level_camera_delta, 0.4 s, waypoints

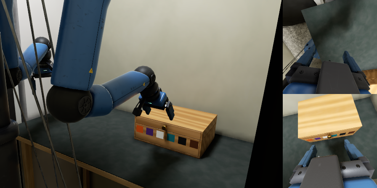R 88 332 904, 33 76 56, 86 0 -51, 94. L -456 325 1133, 0 100 0, 80 0 60, 94. Base. Camera 527, 1 27 96, 100 -4 0

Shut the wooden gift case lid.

done
